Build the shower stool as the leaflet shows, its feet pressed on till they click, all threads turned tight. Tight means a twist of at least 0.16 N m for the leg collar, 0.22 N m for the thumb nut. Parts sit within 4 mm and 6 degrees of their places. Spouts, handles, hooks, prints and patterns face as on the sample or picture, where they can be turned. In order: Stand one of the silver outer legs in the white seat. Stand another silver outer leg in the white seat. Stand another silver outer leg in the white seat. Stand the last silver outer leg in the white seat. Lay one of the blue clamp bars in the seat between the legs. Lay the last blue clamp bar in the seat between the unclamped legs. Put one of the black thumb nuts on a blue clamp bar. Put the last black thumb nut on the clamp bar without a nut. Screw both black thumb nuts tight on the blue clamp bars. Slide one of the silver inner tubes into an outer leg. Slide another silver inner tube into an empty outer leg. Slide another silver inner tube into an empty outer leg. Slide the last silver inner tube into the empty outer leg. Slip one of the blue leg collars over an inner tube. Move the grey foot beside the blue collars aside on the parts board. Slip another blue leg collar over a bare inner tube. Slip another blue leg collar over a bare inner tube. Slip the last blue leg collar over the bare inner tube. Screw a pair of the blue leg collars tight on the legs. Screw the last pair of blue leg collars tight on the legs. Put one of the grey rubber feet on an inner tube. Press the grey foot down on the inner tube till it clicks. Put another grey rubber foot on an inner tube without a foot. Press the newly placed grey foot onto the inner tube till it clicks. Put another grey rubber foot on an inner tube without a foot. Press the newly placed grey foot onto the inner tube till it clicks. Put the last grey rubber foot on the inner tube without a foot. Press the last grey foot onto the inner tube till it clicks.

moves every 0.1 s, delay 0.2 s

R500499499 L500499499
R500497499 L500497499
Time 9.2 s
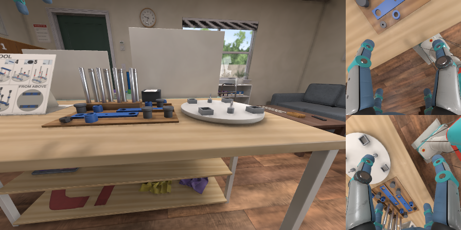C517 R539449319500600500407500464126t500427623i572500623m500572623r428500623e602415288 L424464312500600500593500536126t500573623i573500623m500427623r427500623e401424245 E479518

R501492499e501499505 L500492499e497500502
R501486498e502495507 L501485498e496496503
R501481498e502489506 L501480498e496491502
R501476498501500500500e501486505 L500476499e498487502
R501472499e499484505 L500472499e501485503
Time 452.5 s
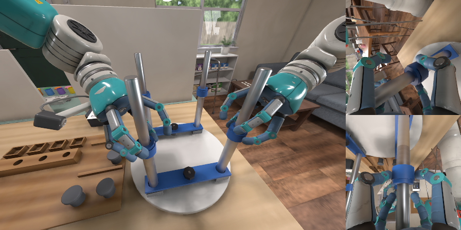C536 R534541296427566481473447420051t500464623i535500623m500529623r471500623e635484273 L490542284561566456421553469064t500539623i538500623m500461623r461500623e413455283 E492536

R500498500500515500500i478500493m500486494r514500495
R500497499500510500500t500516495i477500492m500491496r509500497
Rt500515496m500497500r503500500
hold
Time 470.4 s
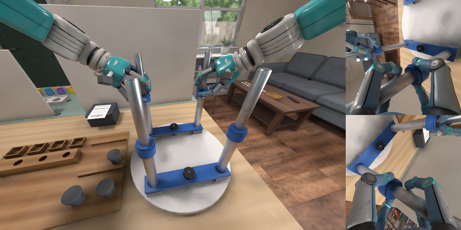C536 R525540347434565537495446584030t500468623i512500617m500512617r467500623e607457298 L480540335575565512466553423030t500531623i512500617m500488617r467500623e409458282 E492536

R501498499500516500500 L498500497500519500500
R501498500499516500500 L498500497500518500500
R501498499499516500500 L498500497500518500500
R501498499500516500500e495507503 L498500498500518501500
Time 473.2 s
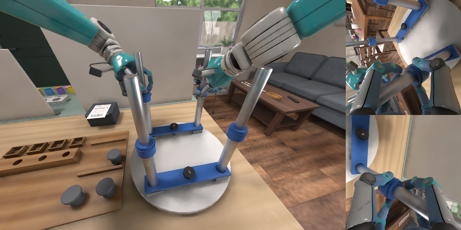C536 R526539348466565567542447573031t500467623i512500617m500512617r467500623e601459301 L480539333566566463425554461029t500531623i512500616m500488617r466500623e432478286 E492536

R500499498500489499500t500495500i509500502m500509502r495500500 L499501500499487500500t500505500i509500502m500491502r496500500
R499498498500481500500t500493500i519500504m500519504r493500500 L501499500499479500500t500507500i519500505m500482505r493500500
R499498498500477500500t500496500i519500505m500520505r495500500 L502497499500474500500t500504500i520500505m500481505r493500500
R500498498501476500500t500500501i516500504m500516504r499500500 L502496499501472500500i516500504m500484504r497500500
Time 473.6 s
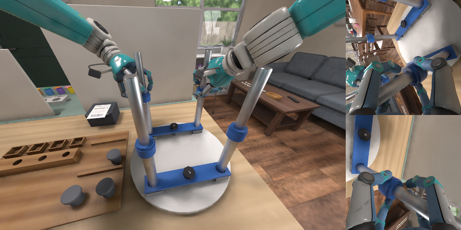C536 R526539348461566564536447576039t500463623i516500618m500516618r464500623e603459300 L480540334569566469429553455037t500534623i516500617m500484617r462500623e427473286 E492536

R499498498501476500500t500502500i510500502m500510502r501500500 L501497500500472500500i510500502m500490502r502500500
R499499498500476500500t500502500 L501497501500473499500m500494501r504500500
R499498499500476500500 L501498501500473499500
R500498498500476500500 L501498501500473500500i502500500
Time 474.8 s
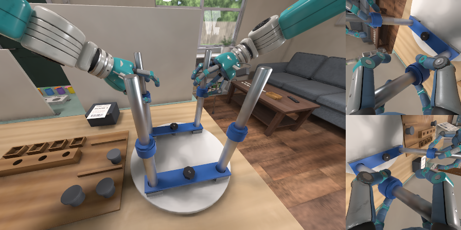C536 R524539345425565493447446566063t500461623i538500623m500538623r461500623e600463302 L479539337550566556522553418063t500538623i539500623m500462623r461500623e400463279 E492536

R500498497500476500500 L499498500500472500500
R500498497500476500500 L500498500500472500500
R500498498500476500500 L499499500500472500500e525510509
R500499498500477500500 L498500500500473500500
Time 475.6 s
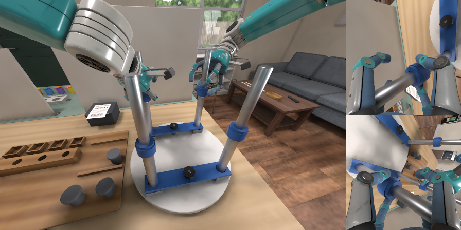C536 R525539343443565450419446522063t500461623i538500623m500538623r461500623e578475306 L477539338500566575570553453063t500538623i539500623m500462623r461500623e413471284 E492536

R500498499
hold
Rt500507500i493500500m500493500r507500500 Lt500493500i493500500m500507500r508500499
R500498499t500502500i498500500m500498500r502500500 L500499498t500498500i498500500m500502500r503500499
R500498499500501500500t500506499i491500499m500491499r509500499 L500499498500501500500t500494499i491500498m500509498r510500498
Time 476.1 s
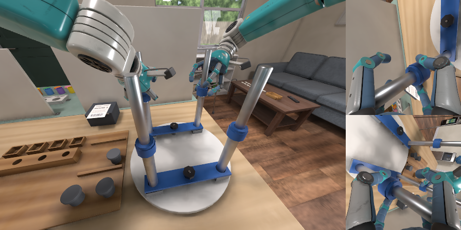C536 R525539343443565450419446522063t500461623i538500623m500538623r461500623e578475307 L477539338500566575570553453063t500538623i539500623m500462623r461500623e413472284 E492536

R500498499500502500500t500511497i485500496m500484496r517500496 L500498498500502500500t500491497i485500496m500515496r516500496
R500498499500506500500t500515495i479500493m500479493r523500493 L501498498500507500500t500486495i480500493m500520493r522500493
R500497499500515500500t500513496 L502497499501517500500t500488496i485500495m500515495
R499497499500522500500t500516495i488500496m500489496r523500492 L502496498501525500500t500485496i488500496m500512496r523500492e479490493
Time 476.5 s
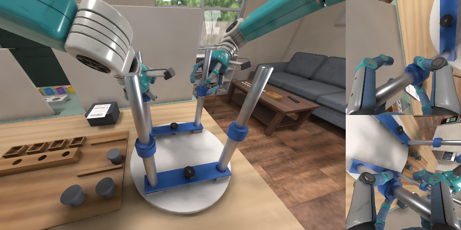C536 R525539343443565451419446524049t500467622i529500622m500529622r466500623e579475307 L477539337501566575570553452049t500533622i530500621m500471621r466500623e413472284 E492536

R499497499500524500500i495500499m500495499 L501496498501528500500i494500499m500506499e478486492
R500497499500524500500 L501496498501528500500i497500500m500503500
R499497499500524500500 L501496498500528500500
R499497499500524500500 L501497498500527501500
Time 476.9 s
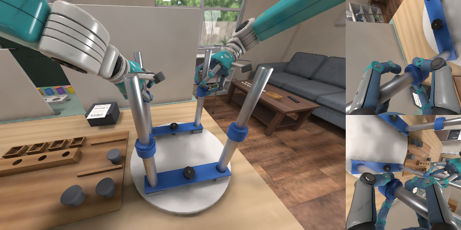C536 R525539344432566468428447545031t500468622i512500616m500512616r468500623e591468305 L478540337525566571551553433030t500531622i513500616m500487616r467500622e405468281 E492536

R500497499500525500500 L501497498501527501500
R500497499500525500500 L501497497500528500500
R500497499500524500500 L501497497500528500500
R500497499500524500500 L501497497500528500500
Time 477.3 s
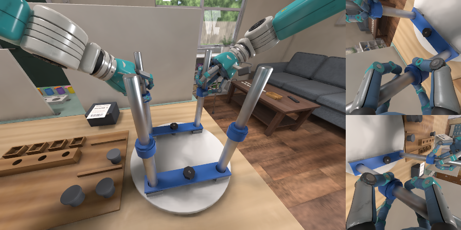C536 R524539345425566495449447568030t500468622i512500616m500512616r468500623e602462301 L479540336551566556520554418029t500531623i513500617m500488617r467500622e399463278 E492536

R500497499500524500500 L501497497500528500500
R500497500500524500500 L501497496500528500500e518496507
R499498500500524500500 L500497496500527501500e516504507
R500498500501524500500 L500498496500527501500e517509507
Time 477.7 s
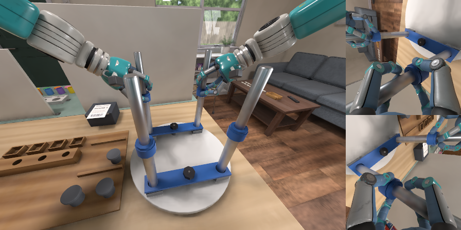C536 R524539346428566522476447581030t500468622i512500616m500512616r468500623e607458298 L480540336569566530486554417029t500531623i513500617m500488617r467500622e405456280 E492536

R501497500501524500500 L500498496500528500500e522514509
R501498500500524500500 L499498496499528500500
R501498500500524500500 L499498496499527500500
R501498499500524499500 L499499496500526500500
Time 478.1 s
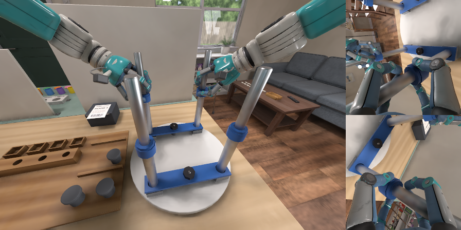C536 R525539347440565546506446584030t500468622i512500616m500512616r468500623e607457298 L480540335575566501454554429029t500530623i513500617m500488617r467500623e413460283 E492536

R501498499500522499500 L498499496500525500500
R501498500500519500500 L498499496500522501500r523499492
R501498499500512500500 L498498496499513501500r524499492
Re499505501 L498498497499505500500r524498492
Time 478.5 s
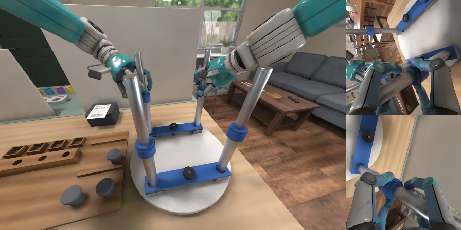C536 R525539348459566563534447577030t500468622i512500616m500512616r468500623e603458300 L480540334570565472430554452029t500530623i513500617m500488617r466500623e425471286 E492536

Lr524498492
R501497499 Lr524498492
L500498498500500500500r524498492
Lr524498492
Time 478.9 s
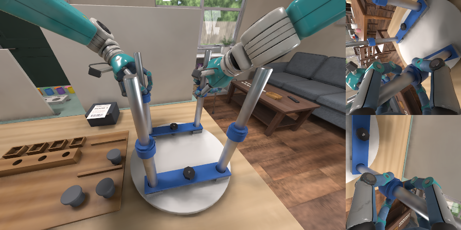C536 R526540348466566567542447573030t500468622i512500616m500512616r468500623e601460301 L480540333566566463425554462029t500530623i513500617m500488617r466500623e432477286 E492536

Lr524498492
Lr524498492
L500498498500500500500r524497492
Lr524497492
Lr524497492
Lr524497492
Rt500515495r521499492 Lt500488496r523497492
Rt500507498r510500497 L500498498500499500500t500494498r511498497
R501498499501499500500t500499500r500500501 L499498497499498501500t500501500r500500501
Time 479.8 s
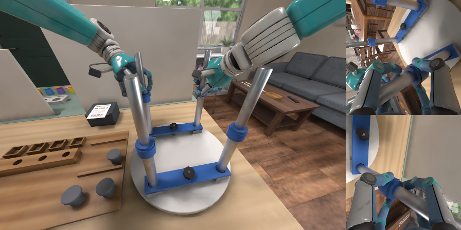C536 R526540348466566567542447574030t500468622i512500616m500512616r468500623e601460301 L480540333566566463425554462029t500530623i513500617m500488617r466500623e432478286 E492536

Rt500499500i502500500m500502500r498500500 L499498497499497501500t500502500i502500500m500498500r499500500
R501498499500498500500t500498500i503500501m500503501r498500500 Lt500503500i503500501m500497501r498500500
R500499499500493499500t500498500i505500501m500505501r497500500 L499500499500492500500t500503500i505500501m500495501r498500499
R500499498500485499500t500494500i516500504m500516504r493500500 L500500500500483500500t500507500i516500503m500484503r494500499
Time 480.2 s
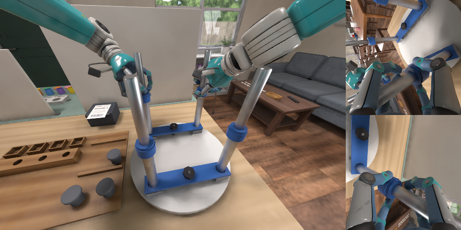C536 R526539348465565567542447573034t500465623i512500616m500512616r466500624e602460301 L480539333567566465426554460031t500532623i513500617m500487617r463500624e431476287 E492536

R500499497500479500500t500493500i519500505m500519505r495500500 L500498500500476500500t500505501i519500505m500481505r493500500
R500498497500476500500t500493500i518500505m500518505r498500500 L501497499500473500500t500503500i517500504m500482504
R500499498500475500500t500499500i513500503m500513503 L501497500500472500500t500501500i512500503m500488503r499500500
R499498499500475500500t500503500 L501498501500473500500m500492502r504500500
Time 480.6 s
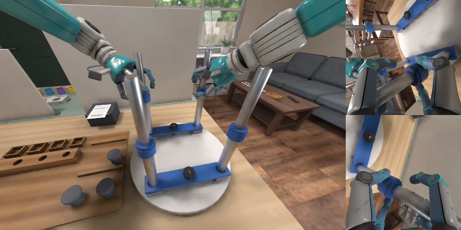C536 R525539348451565557523447581055t500459623i528500621m500528621r461500623e606459299 L480540334574566483439554442053t500538623i529500621m500472621r457500623e421467286 E492536

R499498498500476500500i505500501m500505501 L501499501500473500500i504500501r505500500
R499498498500476500500 L501498500500472500500
R499499498500476500500 L500498500500472500500
R499498498500476500500e495504503 L500498501500473500500i501500500
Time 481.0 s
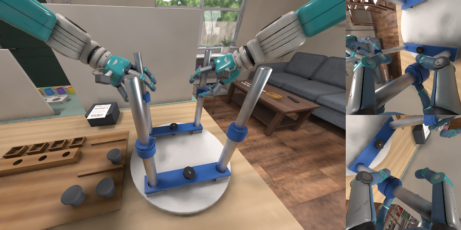C536 R525539347434566536493447584064t500460623i538500623m500537623r461500623e608457298 L480540335574566514467553422063t500538623i537500623m500462623r460500623e410459282 E492536

R500498497500476500500 L499499501500473500500
R501499497500475500500 L499499501500472500500
R500498498500475500500 L499498501500472500500
R499498498500476500500 L499498501501472500500
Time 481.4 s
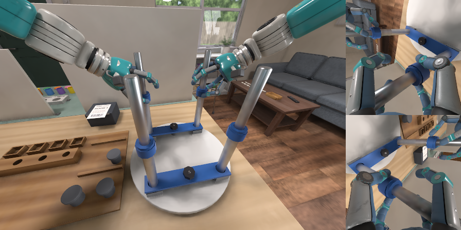C536 R524539346425566510463446576064t500461623i538500623m500538623r461500623e605458299 L480540336562566542501553415063t500538623i538500623m500462623r461500623e403457280 E492536

R499498498500476500500 L499498501501472500500
R500499497500476500500 L499498500500472499500
R500498498500476500500 L499499500500473499500
R501499498500476500500 L499499500500473500500e519512508
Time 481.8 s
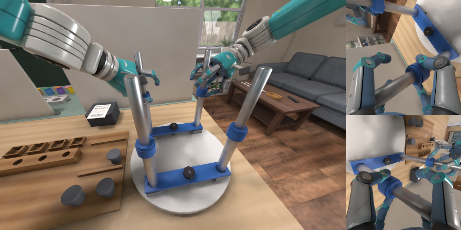C536 R524539345427566483439446558064t500461623i538500623m500538623r461500623e598463302 L479539337540566564535553423063t500539623i538500623m500462623r461500623e400465279 E492536

R501499498500476500500 L499499500500472500500
R501498498500476500500 L499499500500472500500e528508510
R500499498500480500500 L499500499500477500500
L499497500500488501500
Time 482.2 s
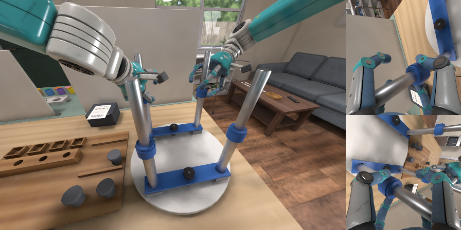C536 R525539344439566456421446529064t500461623i538500623m500538623r461500623e582472306 L478540337508566575566553446063t500539623i538500623m500462623r461500623e410472283 E492536

R500497499500497500500
hold
hold
R500499499500501500500t500507500i492500500m500492500r508500500 L500500499500501500500t500493500i493500500m500508500r508500500
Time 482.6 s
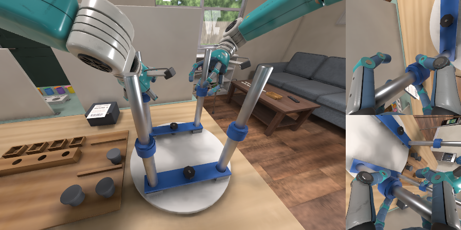C536 R525539343444566450418446521064t500461623i538500623m500538623r461500623e577475307 L477539337500566575570554453063t500539623i538500623m500462623r461500623e413472284 E492536

R500499499500502500500t500502500i497500499m500498499r503500499 Lt500498500i498500500m500503500r502500500
R500498499500502500500t500506499i490500498m500491498r510500498 L499499498501502500500t500493499i491500498m500510498r510500498
R500498499500503500500t500509497i485500495m500485495r517500495 L500498499501504500500t500490497i485500496m500515495r516500495
R500498499500511500500t500513496i481500494m500480494r522500493 L501498499500513500500t500486496i480500494m500520493r522500493
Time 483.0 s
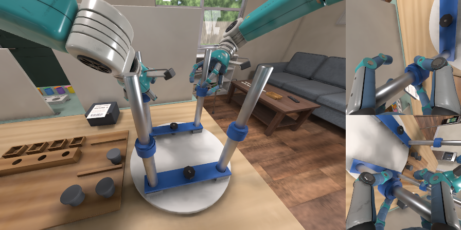C536 R525539343443566451419447523057t500464623i534500623m500534623r464500623e578474307 L477539337501566575570554453056t500535623i535500623m500466623r463500623e413472284 E492536

R500497499500520500500m500485495 L501497499500522500500t500488496
R500497498500524500500t500516496i488500496m500488496r523500492 L501496498501527500500t500484496i488500496m500512496r523500493e475488491
R500497498500524500500i494500498m500494498r523500492 L501496498501528500500t500485495m500506498e480486492
R499497498500524500500t500515496m500497500 L501496498501528500500i497500499e482486493
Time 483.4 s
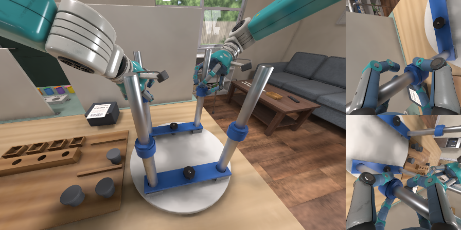C536 R525539344434566463425447539035t500467622i516500617m500516617r467500623e586470306 L478540337518566573558553438033t500532622i516500617m500485617r467500622e407471282 E492536

R499497499500525501500i499500501 L501497498501528500500i499500500m500501500r523500492
R499497499500525501500 L501497498501528500500
R499497499500525500500 L501497498500528500500
R499497499500524500500 L501497498500528500500
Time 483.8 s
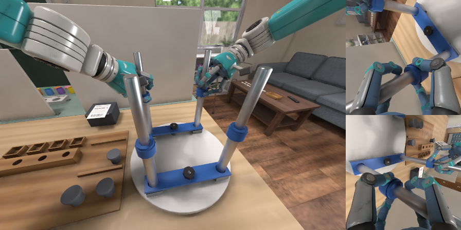C536 R524540345425566489444446563030t500468623i512500617m500512617r467500623e598464302 L479540336546566560528554420028t500531623i512500616m500489616r467500623e399466279 E492536

R499497499500524500500 L501497497500528500500
R499497500500524500500 L501497497500528501500
R499497500500524500500 L501497497500528501500
R499497500500524501500 L501497496500527500500
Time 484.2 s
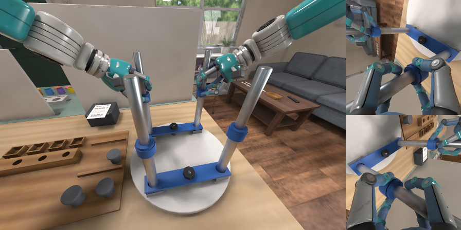C536 R524540346426566516469447579030t500468623i512500617m500512617r467500623e605459299 L479540336566565537494554416028t500531623i512500616m500489616r467500623e402459279 E492536

R499498500500525500500 L500498496500527500500
R500498500500525500500 L500498496500528500500
R500497500500524500500 L500498496499528501500
R501498500500524500500 L499498496499528501500
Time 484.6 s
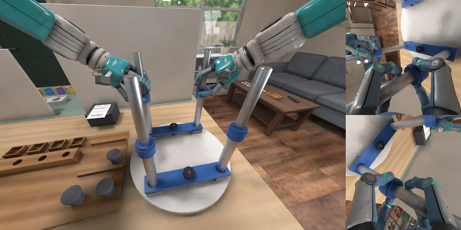C536 R525540347437566541499447585030t500468623i512500617m500512617r467500623e607457298 L480540335575566508461554426028t500531623i512500616m500489616r467500623e410457282 E492536

R501498500501524500500 L499498496500527500500
R501498500501523500500 L498499496500525500500
R501498500500521500500 L498499496499524500500
R501498500500515499500e487501506 L498499496499517500500
